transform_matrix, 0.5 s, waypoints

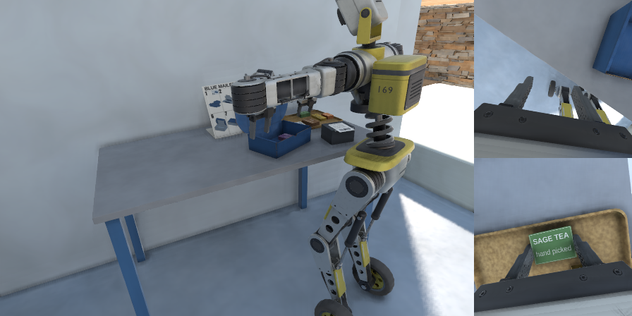R 607 -443 23, 31 -12 -94, -34 -94 0, 68. L 303 277 183, 17 0 -99, 0 -100 0, 70. Base. Camera -431 1036 575, 69 -59 -42, -68 -73 -8
right matrix: 0.888 -0.339 0.311 0.607 -0.319 -0.941 -0.115 -0.443 0.331 0.003 -0.944 0.023; gripper: 0.068
left matrix: 0.985 0.005 0.172 0.303 0.005 -1.000 0.000 0.277 0.172 0.000 -0.985 0.183; gripper: 0.070
base: 0.000 0.000 0.000

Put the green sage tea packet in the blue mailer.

right matrix: 0.936 -0.198 0.289 0.590 -0.185 -0.980 -0.074 -0.423 0.298 0.016 -0.954 0.094; gripper: 0.059
